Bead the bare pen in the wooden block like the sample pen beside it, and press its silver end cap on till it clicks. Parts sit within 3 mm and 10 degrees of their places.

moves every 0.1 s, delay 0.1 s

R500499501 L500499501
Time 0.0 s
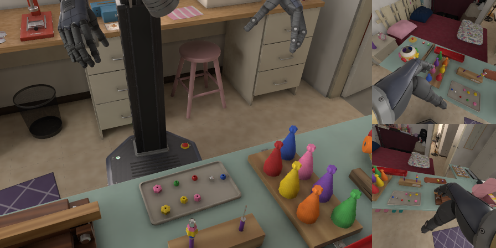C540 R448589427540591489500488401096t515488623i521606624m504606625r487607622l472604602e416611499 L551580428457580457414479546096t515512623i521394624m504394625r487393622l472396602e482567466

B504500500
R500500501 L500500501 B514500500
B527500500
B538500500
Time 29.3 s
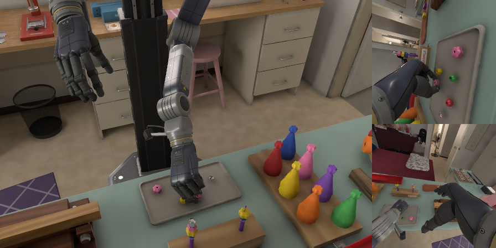C540 R457589393540591489500488401096t515488623i521606624m504606625r487607622l472604602e424611466 L507667377550585482529503596005t514468624i516441625m506456571r490460563l479461557e498605486

L500498500t502494499m500500497l500499498
L502489499500502500500i501506498m500500497r500499498e498499501
L505477497500504500500
L508470493500510500500
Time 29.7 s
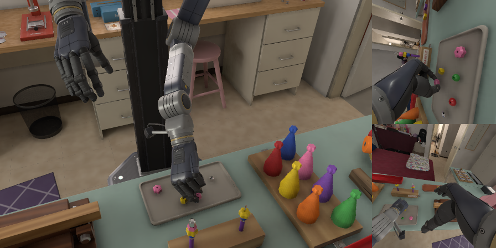C540 R457589393540591489500488401096t515488623i521606624m504606625r487607622l472604602e424611466 L508663376549585481531503595005t515468625i516440626m506456568r491460560l479460554e498605486

L511468490500516500500
L514471488500518500500t500494498i501506498r499499499
L514475488500519500500t500493498i501507498m500500499l500499499
L513477488500520500500t500491497i501508497m500500498r499499498
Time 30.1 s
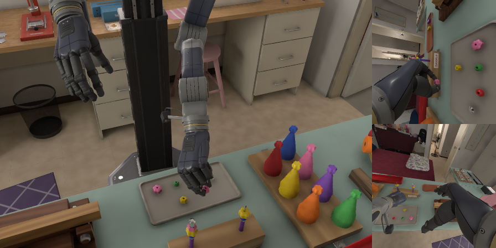C540 R457589393540591489500488401096t515488623i521606624m504606625r487607622l472604602e424611466 L513651371544585471552503586005t515468624i516440625m506456567r490459559l479460554e504607485

L513478487500520500500t501490497i502509497m500500497r500499498l500499498
L513479486499519500500t501489497i502511497r500499498
L514481486499519500500t501489497m500500498r500499498l500500498
L515481485500519500500i501512496
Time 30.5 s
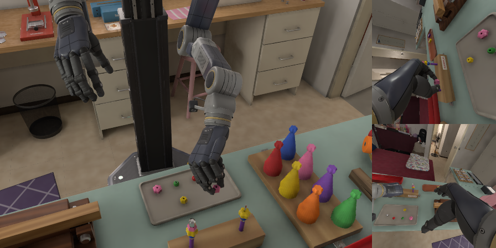C540 R457589393540591489500488401096t515488623i521606624m504606625r487607622l472604602e424611466 L518641365534585459574503567004t515467624i516440626m507456564r490458557l478459552e507607477

L517481483500519500500
L520481480500519500500e503482453
L522482478500518500500e508478451
L521488478500513500500
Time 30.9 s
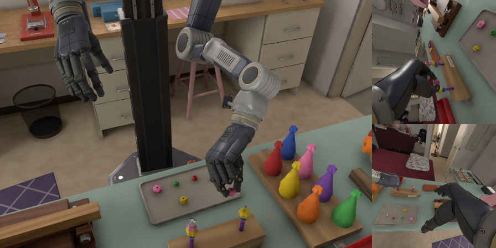C540 R457589393540591489500488401096t515488623i521606624m504606625r487607622l472604602e424611466 L525633356520585451590503543004t515468624i516441625m507455563r490457556l478459551e507601460

L518494482500507500500
L510498490
L503499498t501492498i501507498l500499500
Lt501495499i501504499m500500501l500500501
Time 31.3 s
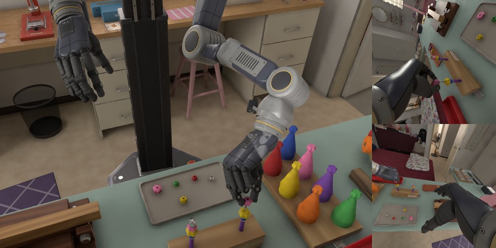C540 R457589393540591489500488401096t515488623i521606624m504606625r487607622l472604602e424611466 L531631349515585450594503534004t515468624i516441625m507455563r490457556l478459551e512594446

Lm500500502r500500502
Lr500501502l501501502
Li500505498m500500502r500501502
L500500500
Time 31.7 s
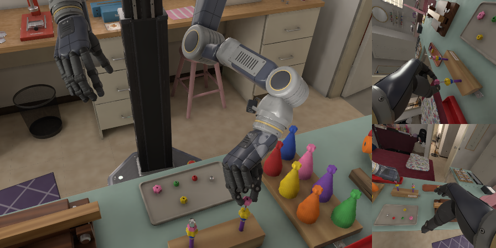C540 R457589393540591489500488401096t515488623i521606624m504606625r487607622l472604602e424611466 L531631349516585450594503534005t515468625i516440626m507456565r490458558l478459553e512595446

L500502500
L500503500
L499504501
L499506501
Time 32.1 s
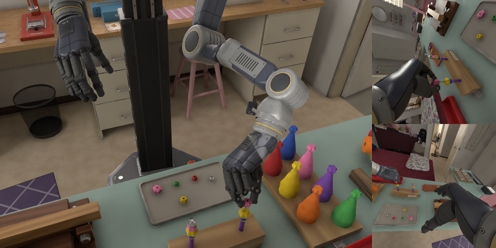C540 R457589393540591489500488401096t515488623i521606624m504606625r487607622l472604602e424611466 L531632349516585450594503535005t515468625i516440625m507456566r490458559l478459553e513595446

L500508501
L501509502
L500510502
L500507501
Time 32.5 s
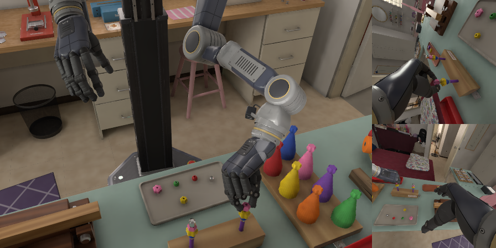C540 R457589393540591489500488401096t515488623i521606624m504606625r487607622l472604602e424611466 L531636349516585450594503535005t515468625i516440625m507456566r490458559l478459553e513595447

hold
L500500501
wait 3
Lt500496499i501504499m500500501
L500500501t500499500i500501500m500500501
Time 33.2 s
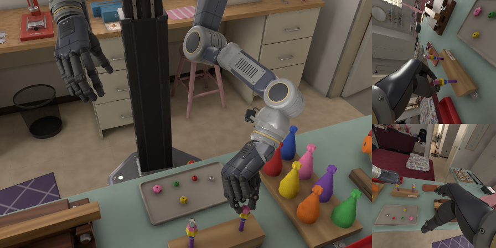C540 R457589393540591489500488401096t515488623i521606624m504606625r487607622l472604602e424611466 L531638349516585450594503535005t515468625i516440625m507456566r490458559l478459553e513595447

Lt500501500i500499500m500500499
L500499501t500502500i499498500m500500499
L500498501t500503500i499497500
L500496502t500504500i499496500
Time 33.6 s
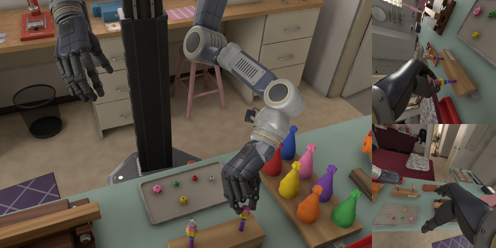C540 R457589393540591489500488401096t515488623i521606624m504606625r487607622l472604602e424611466 L531638349516585450594503535007t515470625i515438625m507456566r490458559l478459553e513595447

L498493509t500506500i500494500m500500502r500501503l500501502
L495492518i500495500r500501505l500501504
L491499531500502500500m500502505
L488508542500503500500r500501503l501501504e493519536
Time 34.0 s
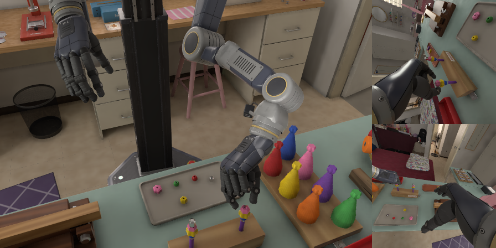C540 R457589393540591489500488401096t515488623i521606624m504606625r487607622l472604602e424611466 L530636352516585450594503534016t515475625i515432626m507456567r490459562l478460555e512597450

L487516547500505501500i500499500m500501504r500500502e497520542
L487520547501506501500r500500502e504518544
L487524546502507500500m499500502e510515545
L487526544501507500500m499499502e514512546
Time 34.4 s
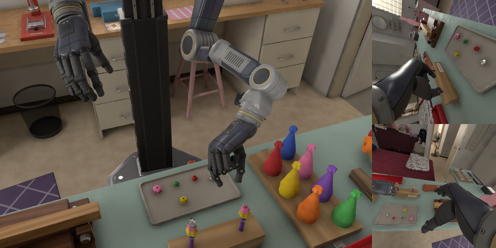C540 R457589393540591489500488401096t515488623i521606624m504606625r487607622l472604602e424611466 L524642371512585449596504528017t515476625i515431626m507458572r490460565l479461559e511606469

L489529542501506501500
L490531538501505501500m500499501
L493529527501504500500
L496524515
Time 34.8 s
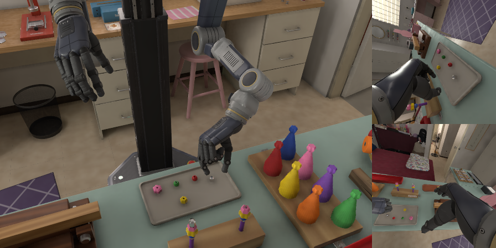C540 R457589393540591489500488401096t515488623i521606624m504606625r487607622l472604602e424610466 L519654390507586449598504519018t515476625i515430626m506457574r490460566l479461559e519610489

L498513507
L499504502
hold
hold
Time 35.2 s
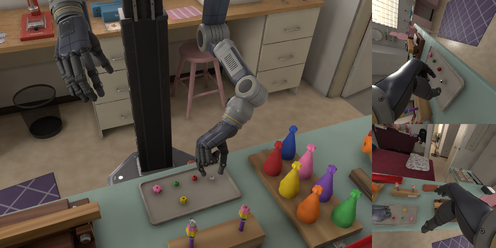C540 R457589393540591489500488401096t515488623i521606624m504606625r487607622l472604602e424610466 L518661393506586450598503518018t515476625i515430626m506457574r490460566l479461559e522610494

L499501501t501495500i500505500
L499504501t501494500i500506500
L499507501t500494500i500506500
L500509501t500495500i500506500
